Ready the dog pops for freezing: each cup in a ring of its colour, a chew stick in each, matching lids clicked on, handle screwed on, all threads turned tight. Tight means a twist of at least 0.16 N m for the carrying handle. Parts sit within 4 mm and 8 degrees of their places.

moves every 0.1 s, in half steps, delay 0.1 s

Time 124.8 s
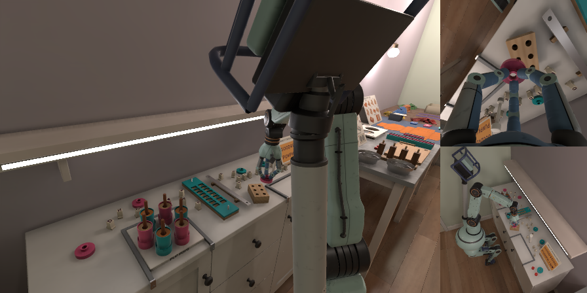C522 R556614454501600501421500561016t500483647i514508646m488508646e565519374

R416486429499502502500
R418486429499504502500
R418486429
R416484429497502501500
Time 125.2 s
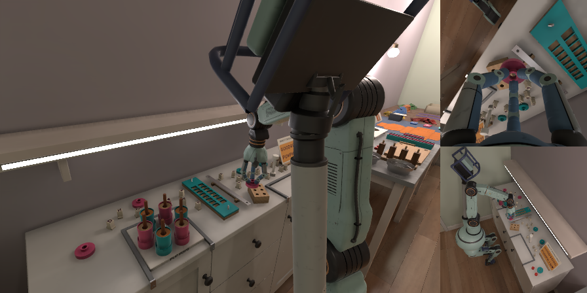C522 R538611439501600501422500563016t500482647i513508646m488507646e568517363

R414484428497504501500
R414484428
R415484431497502503500
R416482429497504503500
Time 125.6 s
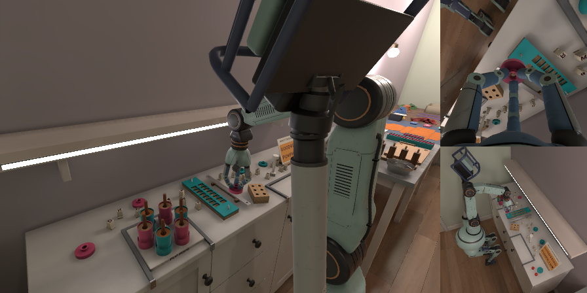C522 R520608423501600501424500565016t500482647i513508646m488507646e573516361

R414482428
R415482431499502502500
R418484429497504501500
R416484429497504501500
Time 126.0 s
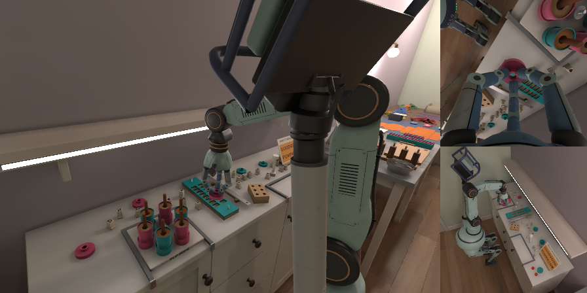C522 R502604407501600501425500566016t500482647i513508646m488507646e573516365

R416484429497504501500
R422488435
R432494442497502501500
R453504462
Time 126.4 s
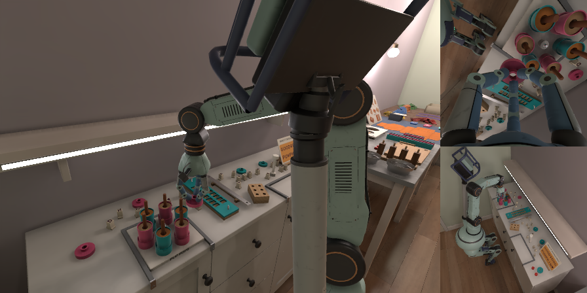C522 R485601392501600500427500568016t500482647i513508646m488507646e566518369

R473510479499502502500
R489508490i493493496m504494497
Rt500508496i495494497m503496498
hold
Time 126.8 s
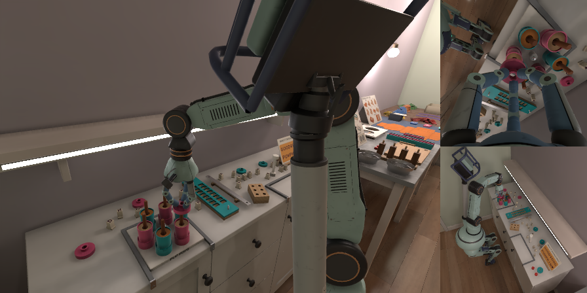C522 R478602386500600500428500569016t500482647i513508646m488507646e561519370

hold
Rt500509496
hold
hold
R497508503499500497500
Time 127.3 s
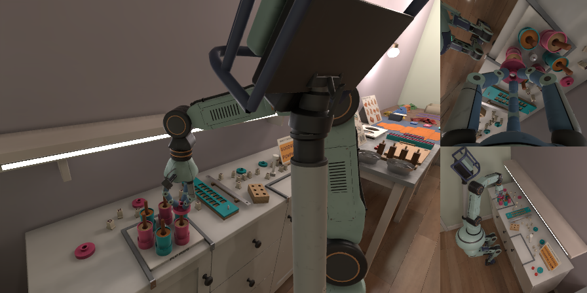C522 R478602386500600500428500569016t500482646i514508646m487507646e561519370

R496518505
R497524503499500497500
R499526502
R500538500
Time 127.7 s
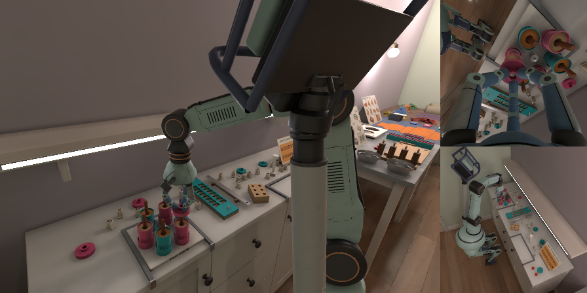C522 R477605387502600499428502569016t500482646i514508646m487507646e559519371

R500548500
R500546500
R500540500
R500530500
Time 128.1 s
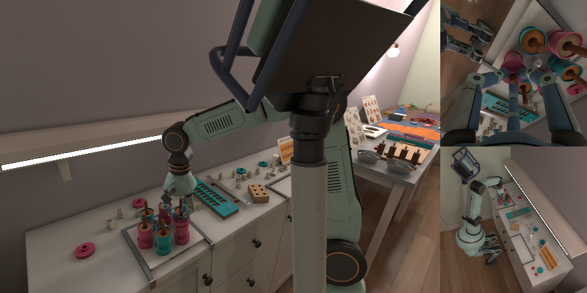C522 R477615387502600499428502569016t500482646i514508646m487507646e556520372

R500524500
R500524500i494493496m504496498
R500532500t500508497i491495496m509495496
Ri490494495m510494495
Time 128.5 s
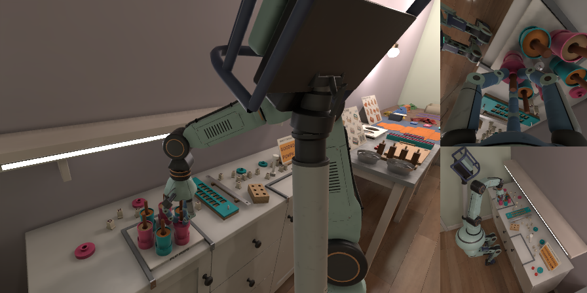C522 R477618387501600499428501569016t500483646i514508646m487507646e555520372

Rt500509497i489494495m511494495
R499520502
R499508502
R500496500
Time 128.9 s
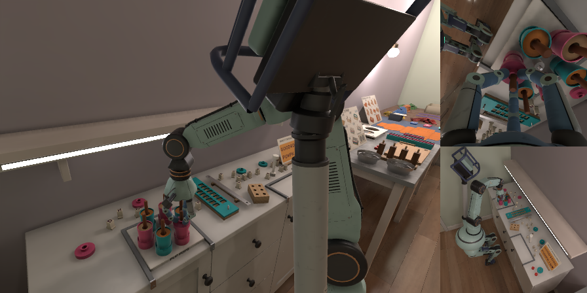C522 R477618387502600499428502569016t500483646i513508645m487507646e554521372

R500488500
R500486500
hold
hold
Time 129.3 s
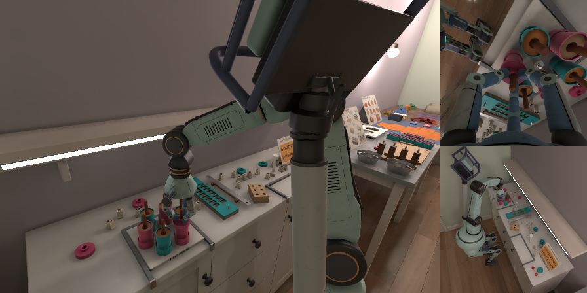C522 R477616387502600499428502569016t500483646i513509646m488508646e555520372

Ri490493495
hold
hold
hold
R500506500
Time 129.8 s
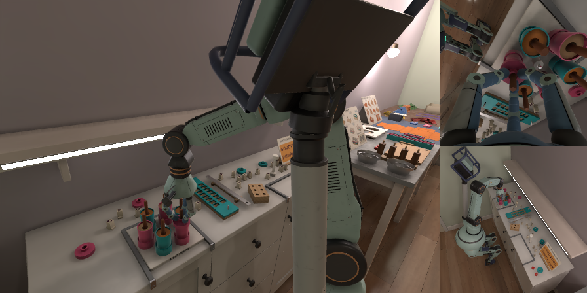C522 R477616387502600499428502569016t500483646i513508646m488508646e555520372

R500512500
hold
R500502500m509493495
R500500500
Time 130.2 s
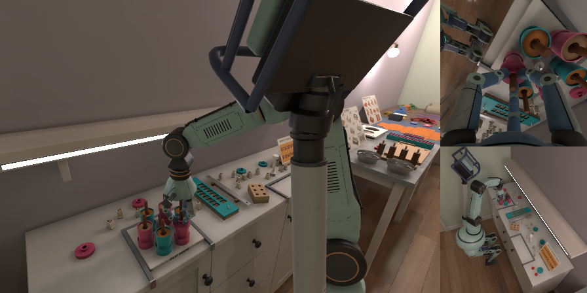C522 R477618387502600499428502569016t500483646i513508646m488508646e555520372

hold
Rt500507497i492494496m507495496
Rt500502499i497498499m503498499
R500496500t500499500i501501500m499501500
R500486500t500497500i503502500m497502500
R500472500t500495500i504502500m496503500
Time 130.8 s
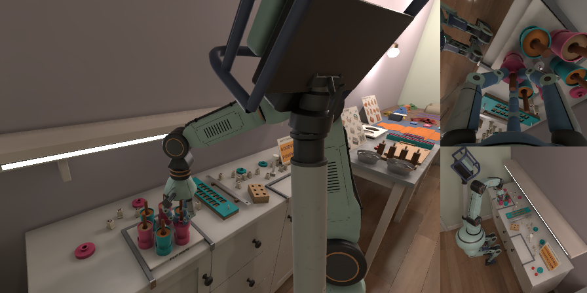C522 R477617387502600499428502569018t500481647i514509647m487508647e555520372

R500454500t500493500i507503500m492504500
R496440499t500496500
R478430495501500503500t500498500
R456432492500502506500
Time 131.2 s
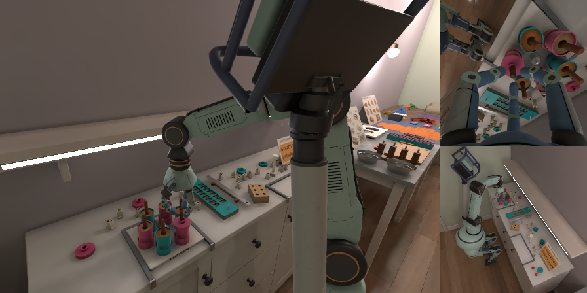C522 R477608387502600499428502569031t500475647i519512646m481511646e558520371

R430452488497504510500
R413474484498506514500
R403494481498506514500
R403504481497506516500
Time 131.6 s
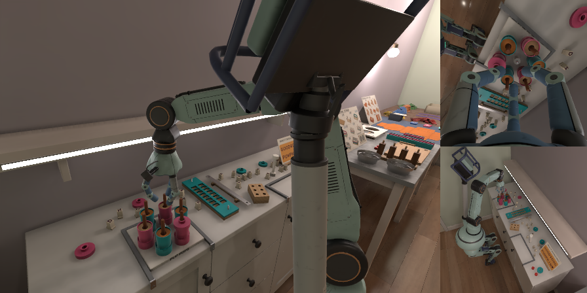C522 R463597384495600499430497571034t500475647i521512647m479512646e551521371

R401514481497506516500
R405522482497506516500
R403532481497506516500
R407538483498504514500
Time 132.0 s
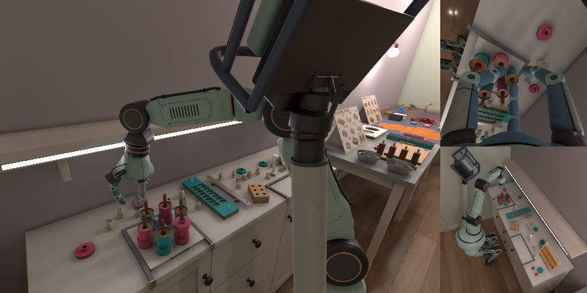C522 R441599380484599497434492575034t500475647i521512647m479512646e537527372

R411544484498504514500
R414552485498504514500
R421560485498504512500
R427568487499504510500
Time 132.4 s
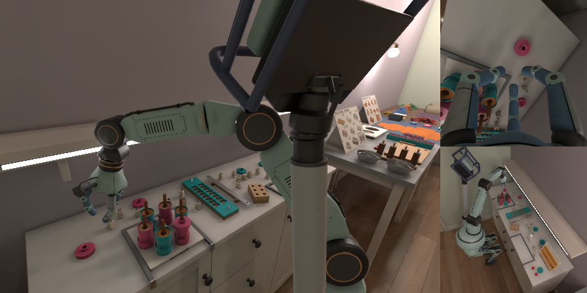C522 R421608376475597496437487577034t500475647i521512647m479512646e523536371

R442566490498502508500
R458564493
R476548496
R486532498501500503500
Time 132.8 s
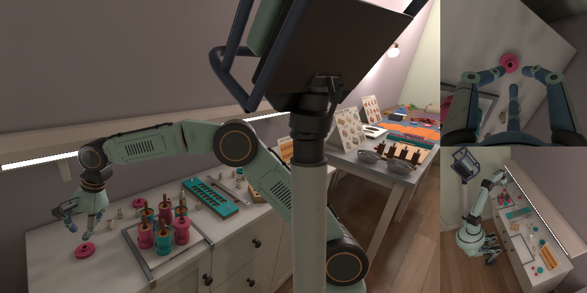C522 R408623374471596495439486578034t500475647i521512647m479512646e512546370

R496514499
hold
R500500500
hold
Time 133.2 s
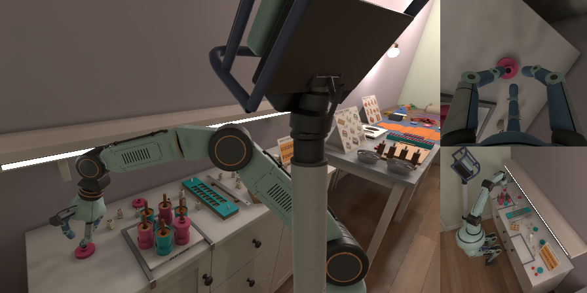C522 R406627374470595495440485578034t500475647i521512647m479512646e510548370

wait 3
R494512500
R488526498
R486532498
R490530499
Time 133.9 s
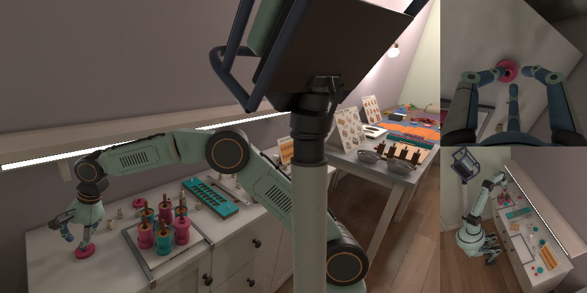C522 R405630373470595495440485578034t500475647i521512647m479512646e508550370

R494526500
R498518499
R500510500
hold
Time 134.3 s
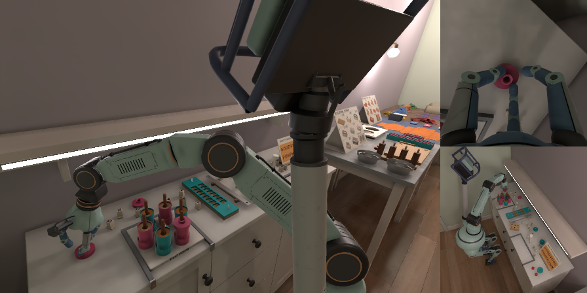C522 R404635373470595495440485578034t500475647i521512647m479512646e506552370

R500502500
hold
Rt500505500i496497500m504498500
hold
R500504500t500505500i496497500m504498500
Rt500501500i499500500m501499500
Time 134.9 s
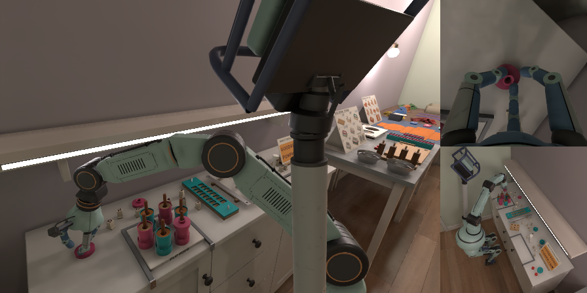C522 R404635373470595495440485578026t500480646i518510647m481511647e506552370

Rt500501500i498499499m502498499
hold
Rt500502500i497498499m503497499
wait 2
R500500500
R500494500
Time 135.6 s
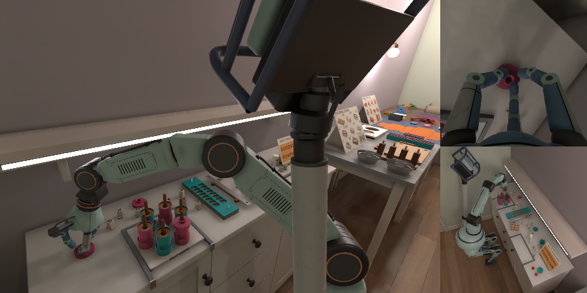C522 R404636373470595495440485578022t500481647i515508645m482511647e506552370

R504482501
R510468501
R526452504
R542436507
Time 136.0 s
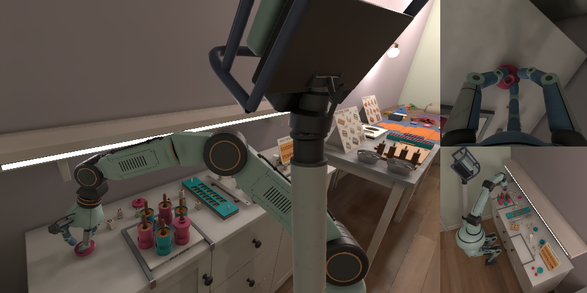C522 R405632374470595495440485578021t500481647i514508645m483511647e508550370

R560428511
R573424513
R582428514
R586432515
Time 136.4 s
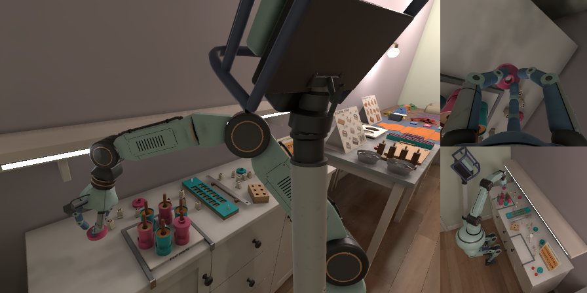C522 R417617376469595495440484578021t500481647i514508645m483511647e521538371

R589436516
R589444516
R586456515
R576472512
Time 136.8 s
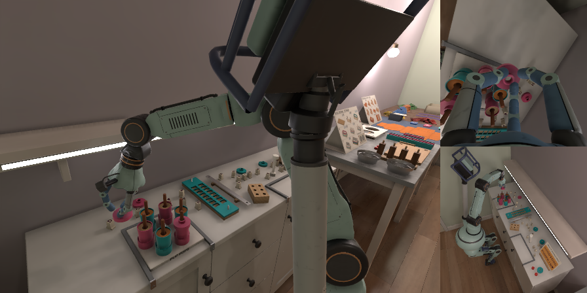C522 R436603379469595495440484578021t500481647i514508645m483511647e541526372

R552494508
R526512504
R510512503
R502504501
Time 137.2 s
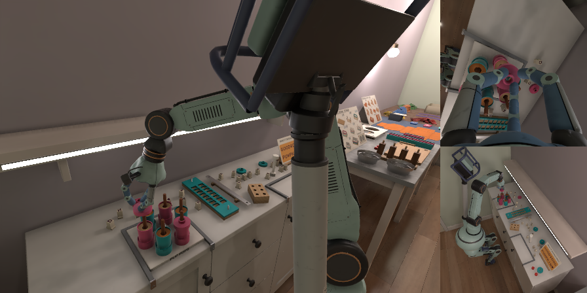C522 R448601381469595495440484578021t500481647i514508645m483511647e552521371

hold
hold
Rt500502498m501497499
hold
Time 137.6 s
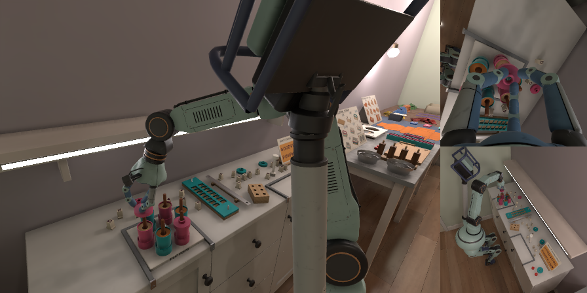C522 R449601381470595495440485578021t500481647i514508645m483511647e551521371

hold
hold
hold
R499514502498500499500
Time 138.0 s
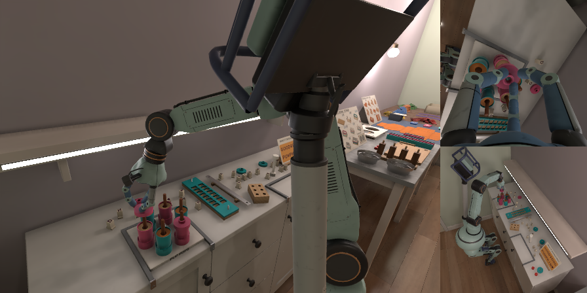C522 R448601381470595495440485578022t500481646i514508645m482510647e551521371

R499526502496500499500
R497530501496500499500
R500532500
R501542498
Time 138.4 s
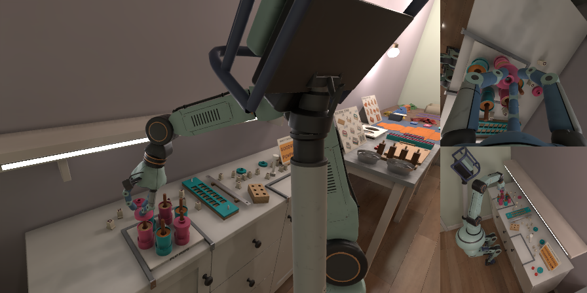C522 R448605381470595493440487579022t500481646i514508645m482510647e550522372

R500550500
R500544500
R500530500
R498524499
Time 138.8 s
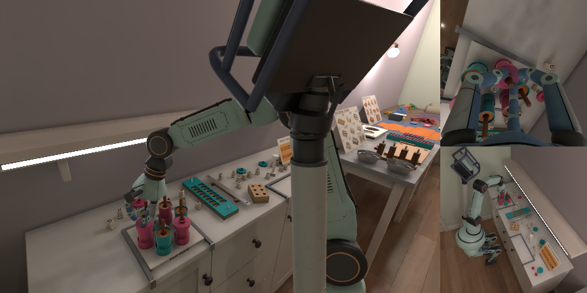C522 R448615381471595493440487579022t500481646i514508645m482510647e547523373

R496522499
R496526499
R496530501t500501501m501498500
R496530501
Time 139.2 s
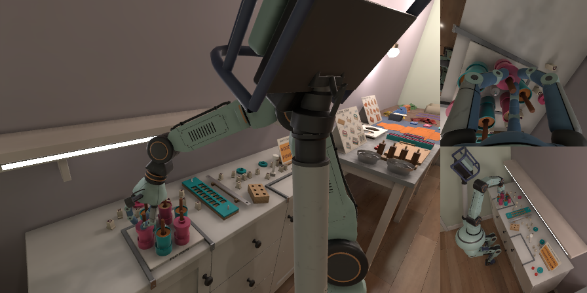C522 R448617381470595493440487579020t500482645i514508645m484512645e546524373

R496528501
R497516501
R497504503
R499494502
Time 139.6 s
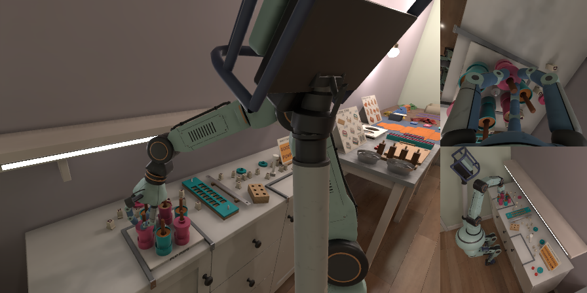C522 R449617381471595493440487579020t500483645i514508645m484513645e546524373

R499484502
R500486500
R500492500t500502499
Rm501499500
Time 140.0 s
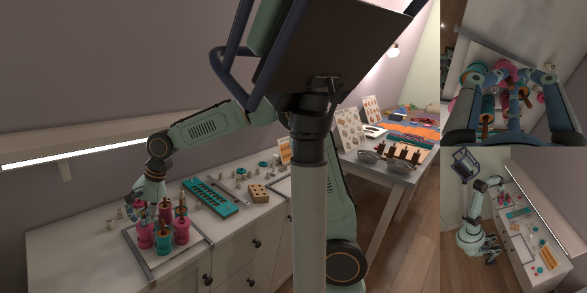C522 R448615381471595493440487579019t500482646i514508645m484510645e547523373

Rt500500501i501501501m500500501
Rt500501500i499500500m500499500
hold
Rt500499501i501500501m500500501
Rt500499501
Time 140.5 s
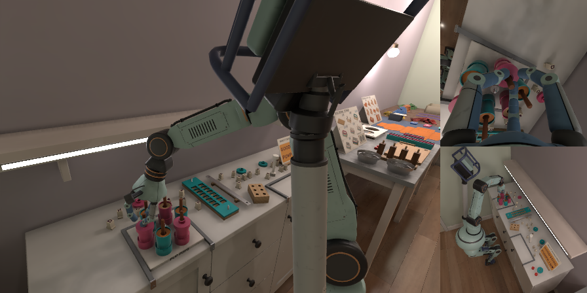C522 R448615381470595493439487579018t500484646i514508646m485509646e547523373

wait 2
Rt500495500i505503500m495502500
R500496500t500493500i506504500m494503500
R500486500
R500472500
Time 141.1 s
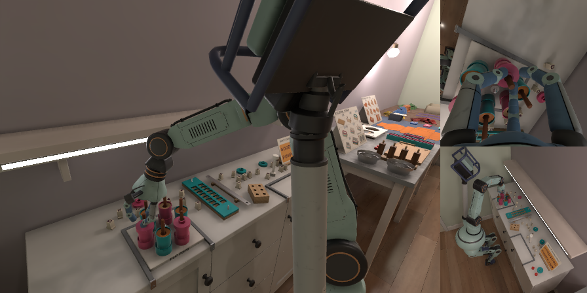C522 R448615381470595493440487579027t500479647i519510647m482510647e547523373

R500454500
R503440503
R523440526500504500500
R542448551501508503500
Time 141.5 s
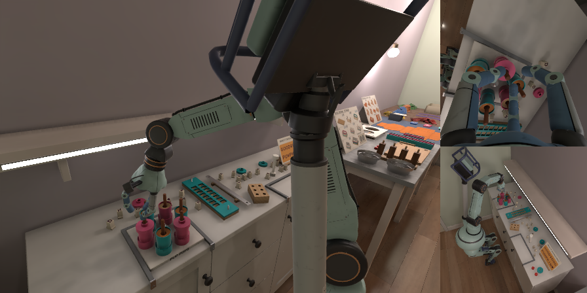C522 R449605381470595493440487579033t500476647i521512647m479512647e550522372

R556464573501510503500
R565482580502510501500
R567492585502510501500
R568498587501510503500
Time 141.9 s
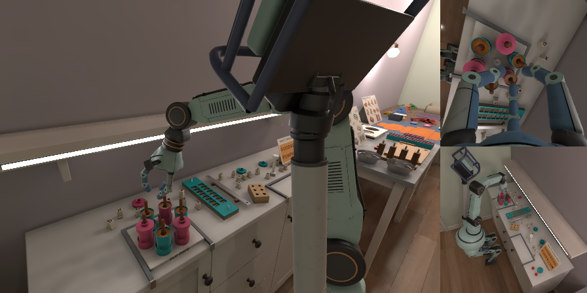C522 R460597395469595496445485582033t500476647i521512647m479512647e560519371

R567502585503510503500
R565506584504510501500
R565508584502510501500
R568510587502512501500
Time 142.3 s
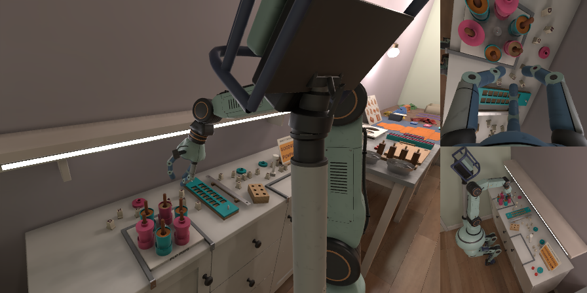C522 R475597414466594499452483586033t500476647i521512647m479512647e567517369

R568512587504512501500
R565512584503510503500
R567514587501510503500
R565516584502510501500
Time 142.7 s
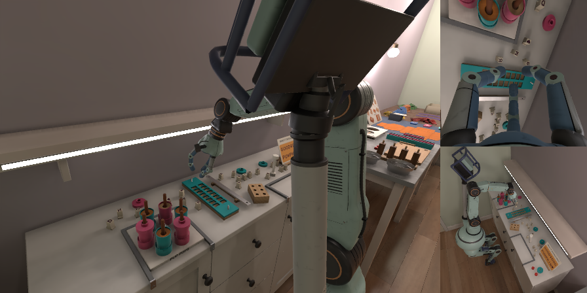C522 R489599434464593503459481589033t500476647i521512647m479512647e567517368

R563518585504512501500
R563518585503512503500
R565520586501510503500
R565520586501510503500
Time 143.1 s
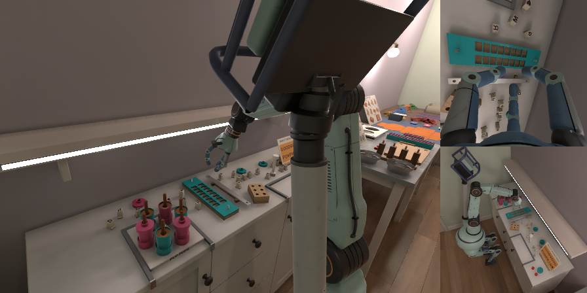C522 R504603452462592506467480592033t500476647i521512647m479512647e564519373

R565522586501510503500
R563524585501510503500
R562526587503512503500
R559526584503510503500
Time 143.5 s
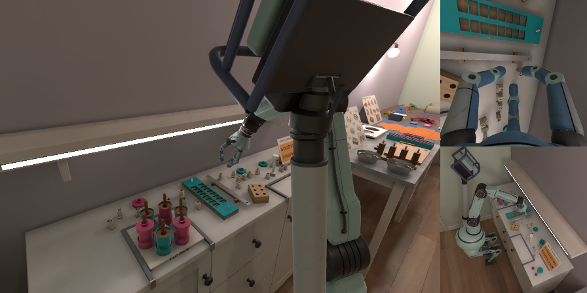C522 R518608472460591509474479594033t500476647i521512647m479512647e562523385

R561530585501510503500
R558532586501510504500
R556536587503510505500
R553540584501510503500
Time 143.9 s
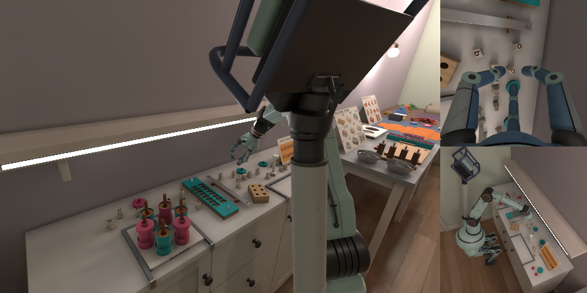C522 R531614491458590513482478596033t500476647i521512647m479512647e563529400

R541544574501510503500
R530546564501508503500
R514536542
R501528521502502501500
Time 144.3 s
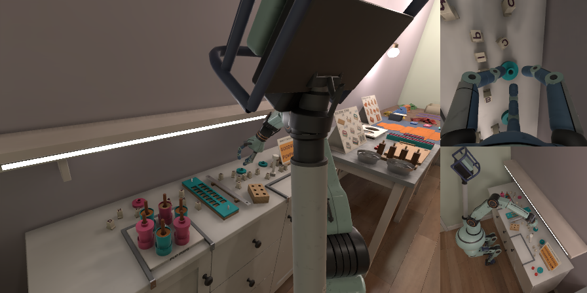C522 R540623507457589516489478597033t500476647i521512647m479512647e567539415

R496514507
hold
hold
hold
